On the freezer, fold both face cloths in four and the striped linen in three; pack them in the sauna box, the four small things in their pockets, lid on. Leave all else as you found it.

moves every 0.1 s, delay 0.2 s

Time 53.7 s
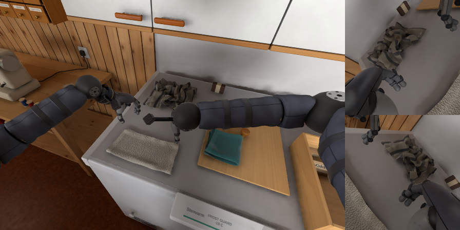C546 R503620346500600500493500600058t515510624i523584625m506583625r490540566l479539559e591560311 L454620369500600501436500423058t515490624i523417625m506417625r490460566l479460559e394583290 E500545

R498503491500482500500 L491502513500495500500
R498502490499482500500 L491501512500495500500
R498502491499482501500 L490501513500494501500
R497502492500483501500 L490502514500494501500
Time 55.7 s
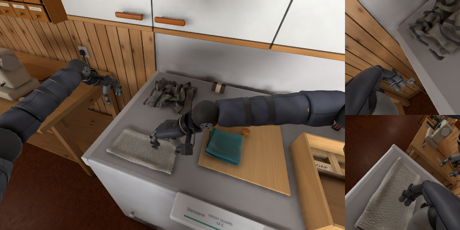C546 R494620327500600501407500536058t515510624i523584625m506583625r490540566l479539559e601555306 L430620397500600501465500406058t515490624i523417625m506417625r490460566l479460559e404578299 E500545

hold
R503501502
hold
L502501499
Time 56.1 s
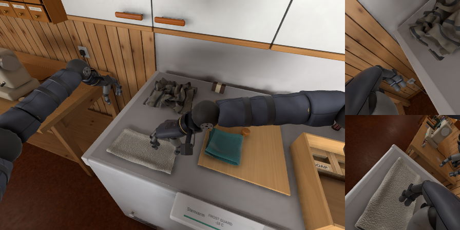C546 R495620327500600501407500536058t515510624i523584625m506583625r490540566l479539559e601555306 L430620397500600501465501406058t515490624i523417625m506417625r490460566l479460559e404578299 E500545

hold
R502502501
hold
R503505500t500506500i500495500m500495500
R503511499499499500500
R503516499i500495500m500495500
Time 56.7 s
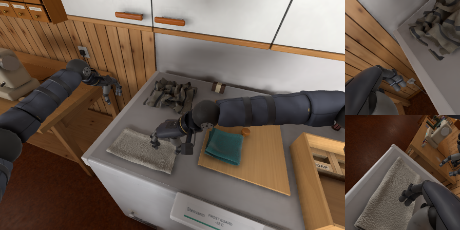C546 R495620327500600501407500536058t515511624i523583625m506583625r490540566l479539559e601555306 L430620397500600501465501406058t515490624i523417625m506417625r490460566l479460559e404578299 E500545

R503517499t500504500i500495500m500495500
R504517499
R503516499t500509499i500496500m500495499r500500499
R503515500t500501500i500499500m500499500r499500500
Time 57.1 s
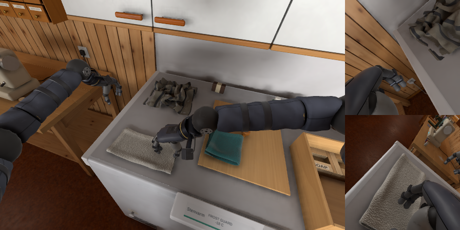C546 R495626327500600500406500535044t515517624i523576625m506576625r490540566l479539559e601558306 L430620397500600501465501406058t515490624i523417625m506417625r490460566l479460559e404578299 E500545

R502514501t500507499i500496500m500496499r500500499
R502510501t500497500i501500500m500501500r500500501
Rt500497501
R503505500m500503501
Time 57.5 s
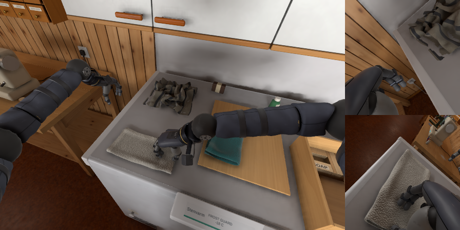C546 R495632326500600500406500535035t515523623i523573625m506572625r490540565l479539559e601562306 L430620397500600501465501406058t515490624i523417625m506417625r490460566l479460559e404578299 E500545

Rt499497501i500502501m500503501
Rt499497501
Rt500504500i500496500m500497501
Rt500505500i500495500
Rt500506500m500496500
Rt500505500i500495500m500495500
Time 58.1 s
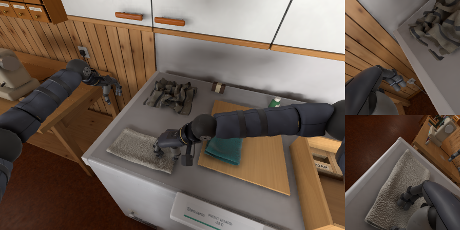C546 R495632327500600500406500535037t515521625i523573625m506572625r490540566l479539559e601563306 L430620397500600501465501406058t515490624i523417625m506417625r490460566l479460559e404578300 E500545

Rt500505500i500495500m500495500
Rt500505500i500495500m500495500
Rt500505500i500495500m500495500
Rt500506500i500494500m500495500
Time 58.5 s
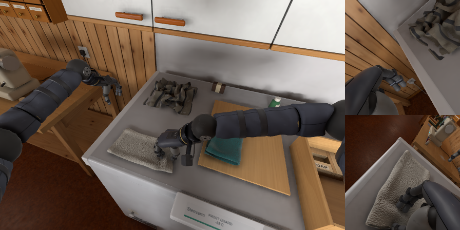C546 R495632327500600500406500535025t515527625i523567626m506566625r490540566l479539559e601563306 L430620397500600501465501406058t515490624i523417625m506417625r490460566l479460559e404578300 E500545

Rt500506500i500494500m500495500
Rt500506500i500494500m500495500
Rt500507499i500494499m500495500
Rt500508499i500493500m500495500
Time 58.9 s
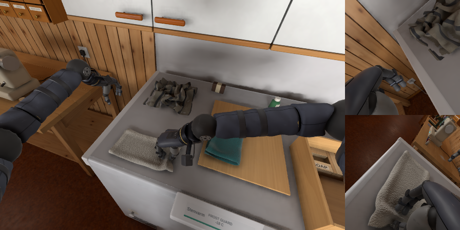C546 R495632327500600500406500535015t515531625i523561626m506561625r490540566l479539559e601563306 L430620397500600501465501406058t515490624i523417625m506417625r490460566l479460559e404578300 E500545

Rt500508499i500494500m500494500
Rt500503499i500493499m500494499
Ri500498499
Rt502522493i498489496m499491496r500500498l500500499
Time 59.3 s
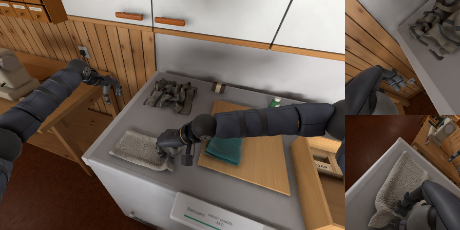C546 R495631327500600500406500535008t515533626i524556627m507558626r490540566l479539559e601563306 L430620397500600501465501406058t515490624i523417625m506417625r490460566l479460559e404578300 E500545

Rt505539483i495482492m498484491r500500497l500500498
Rt507548472i493476488m498479487r500500497l501500497
Rr500500497
Rr500500497l501501497
R503500501r500500497
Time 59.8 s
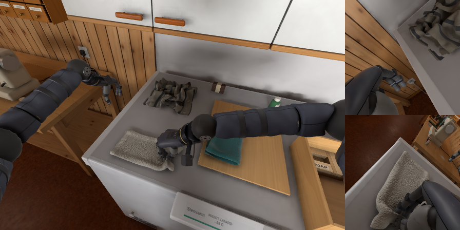C546 R495632326500600500406500535002t513537625i522553626m504555625r490540564l479539557e601563307 L430620397500600501465501406058t515490624i523417625m506417625r490460566l479460559e404578300 E500545

R502489501r500500497l500500498
R501477501r500500497l500500498e481482511
R501466501l500500498e480475512
R501461501r500501498l500501498e479473511 Le494504495
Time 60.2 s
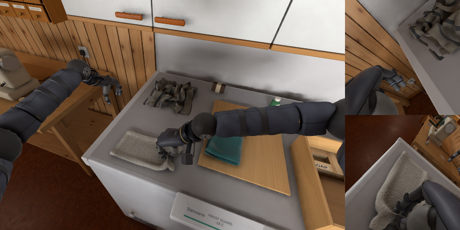C546 R495629326500600500406500535002t514537625i525552626m506555625r490540560l479540554e601561306 L430620397500600501465501406058t515490624i523417625m506417625r490460566l479460559e404578299 E500545

R500460501e479473510
R500464502r499501499l500501499
R501473501r499501499l500501499
R501484501
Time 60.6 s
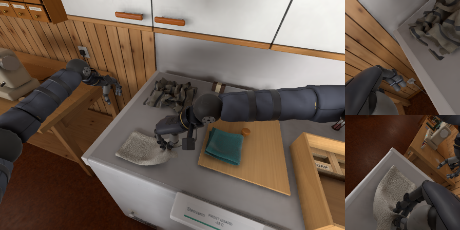C546 R495615327500600500406500535002t514537625i525552626m506555625r491541558l479540552e602551306 L430620397500600501465501406058t515490624i523417625m506417625r490460566l479460559e404578299 E500545

R502494501r500501499
R502500501r500502499l500501500
hold
hold
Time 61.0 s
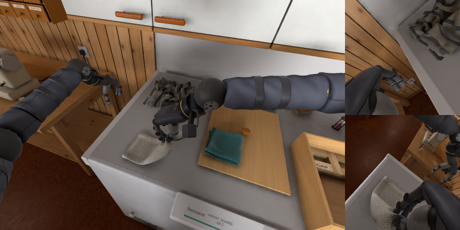C546 R494604327500600500406500535002t514537625i525552626m506555625r490542556l478541551e602547305 L430619397500600501465501406058t515490624i523417625m506417625r490460566l479460559e404578299 E500545

R492506504498500496500
R482512509497500492500
R472522513496500489500
R466532514495500487500
R470536511496500489500e421509519
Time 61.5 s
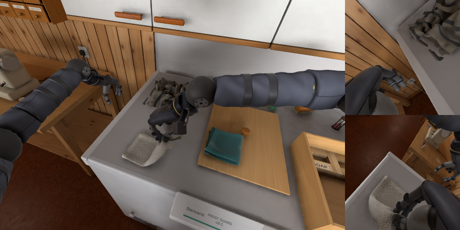C546 R490606329506600497407507535001t514537625i525552626m506555625r490543556l478542551e595546309 L430619397500600501465501406058t515490624i523417625m506417625r490460566l479460559e403578300 E500545

R479536508498500493500e436512511
R490531505e453514506
R498524502e464514504
R501513502e472506501
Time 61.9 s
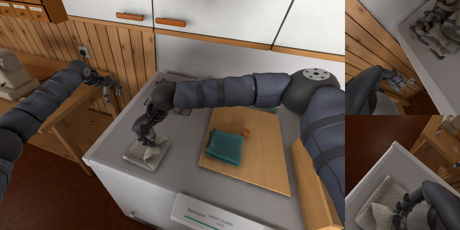C546 R478621333522597491409524534001t514537625i525552625m506555625r490543556l478542551e574551315 L430621397500600501465501406058t515490624i523417625m506417625r490460566l479460559e405579299 E500545

R502506501500500500500
hold
hold
hold
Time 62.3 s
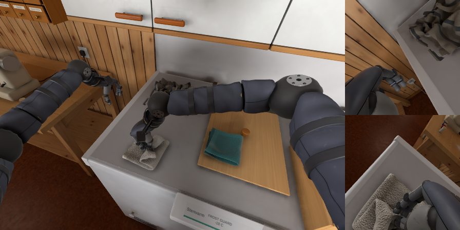C546 R476627334522597491409524534001t514537625i525552625m506555625r490543556l478542551e570555316 L430620397500600501465501406058t515490624i523417625m506417625r490460566l479460559e404579299 E500545

hold
hold
Rt507544474i493479489 Lt500496500i500504500m500504500
Rt504529486i496491495m500492494r500499502l500499501 Lt500495500i500505500m500505500
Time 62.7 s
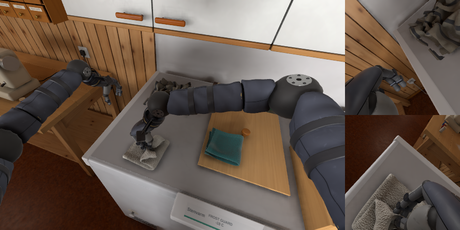C546 R476627334523597491409524534001t514537625i525552625m506555625r490543556l478542551e571554316 L430620397500600501465501406058t515490624i523417625m506417625r490460566l479460559e404579299 E500545

R502502500t501496499i500515501m501515500r500499503l501498505 Lt500495500i500505500m500505500
Rt501471501i500531501m500526501r500498508 Lt500496500i500505500m500505500
Rt501465500i500533499m500530500r500498507 Li500502500m500502500
Ri499525498m500521500l500500502 Lt501485498i500507499m500507498r500499498l500500498
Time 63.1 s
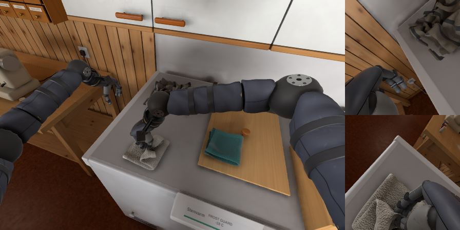C546 R476627334523597491409524534002t514538624i524553625m506556625r490543557l478542552e570554316 L430620397500600501465501406050t515486624i523421625m506421626r490460566l479460559e404579299 E500545

Rt500491499i499509499m500509500r500500502l500500502 Lt500497500i500502500m500503500r500499500l500501500
Ri500501500m500501500r500500502 Lt500502500i500499500m500499500r500500501
R502501500500500501500i500498500l500500502 Ll500500501
R504502500502500505500 Lm500498500
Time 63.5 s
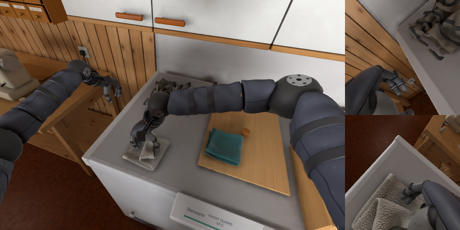C546 R476627334523597491409524534069t515505624i523590625m507589625r490540565l478540557e570554316 L430620397500600501465501406033t516476624i523427625m506428625r490459565l479461558e404579299 E500545

R506504499504500510500
R508505498505500514500l501499501
R506504499506500515500
R492503504504500510500
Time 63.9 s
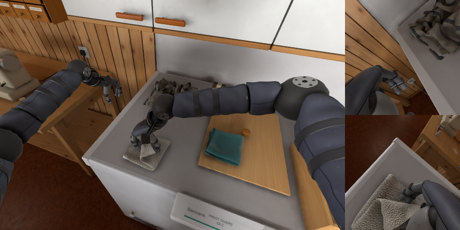C546 R477628334515599494408517535067t515506625i523588625m506588625r490540566l478540559e576556315 L430621397500600501465501406042t515482624i524424625m506425625r490460566l479461559e404579299 E500545

R477502509501500504500
R468499512
R469494512e447498506
R479479510e456488504 L504502499500499500500
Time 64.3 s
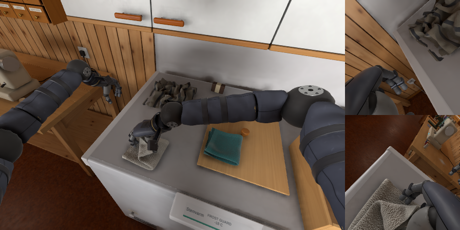C546 R472629336500600500406500535067t515506625i523588625m506588625r490540566l479539559e577561315 L430620397500600501465501406043t515482624i524424625m506425625r490460566l479461559e403579299 E500545

R494466507e469481503 L512500499500498500500
R520471504501502501500e492483501 L527499498500497501500
R544485501500504501500e515487498 L539499497499496501500
R555491502500504501500 L544498498500495500500e503501502
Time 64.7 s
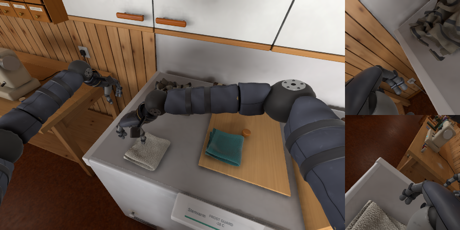C546 R463620340501600499406501535067t515506625i523588625m506588625r490540566l479539559e570556316 L432621397500600501467501406043t515482624i524424625m506425625r490460566l479461559e405579299 E500545

R556494501499504500500 L544501497500495500500
R553494501499503500500 L542501497499495500500
R551494501500503499500 L542502497499495500500
R552494501500504499500 L542500498500495500500
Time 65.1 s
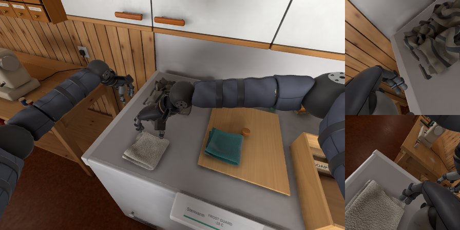C546 R483614340500600500409500541067t515506625i523588625m506588625r490540566l479539559e588551312 L448619396500600501474501404043t515482624i524424625m506425625r490460566l479461559e409579303 E500545

R554494501499504500500e521492488 L543500498500495500500
R555494501499503500500e521491486 L543500498500495500500
R554493501500503500500e519491485 L543500498500495500500
R553493501500504500500 L542501498499494500500
